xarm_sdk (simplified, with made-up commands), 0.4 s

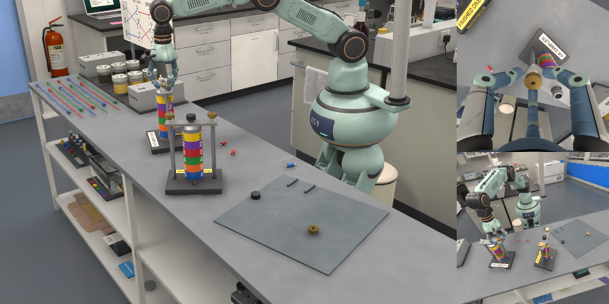R 637 -166 255, 1 -1 -100, -4 -100 1, 37, tips 0 -27 147, 23 14 146, -23 13 146. Base. Camera 1161 1389 783, -40 -81 -44, -89 45 -2
arm.set_servo_cartesian([636.9, -166.2, 255.5, 179.5, -0.5, -2.0])
arm.set_gripper_position(224)
arm.move_thumb(0.0, -26.7, 146.5)
arm.move_index(23.1, 13.7, 146.3)
arm.move_middle(-23.1, 13.3, 146.3)
base.move(0.0, 0.0, 0.0)

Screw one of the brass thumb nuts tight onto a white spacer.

arm.set_servo_cartesian([636.8, -166.2, 255.5, 179.7, 0.0, 49.8])
arm.set_gripper_position(225)
arm.move_thumb(0.0, -26.8, 146.5)
arm.move_index(23.1, 13.8, 146.3)
arm.move_middle(-23.6, 14.0, 146.4)
